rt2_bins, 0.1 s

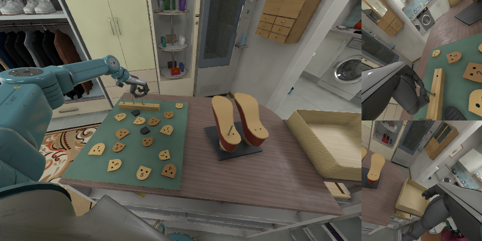R 420 -379 403, 0 0 -100, 100 0 0, 96, tips 15 -12 123, 21 106 124, 4 106 125. L 584 503 93, 0 0 -100, -91 42 0, 0, tips 18 -36 106, 19 -53 108, 7 -44 68. Base. Head 27 45. Camera 132 37 512, 64 32 -70, 45 -89 0

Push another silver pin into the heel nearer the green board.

0 128 128 128 128 128 128 0 128 128 128 128 128 128 128 128 128 127 119 139 128 128 123 255 128 128 128 128 128 128 128 128 128 128 128 128 128 128
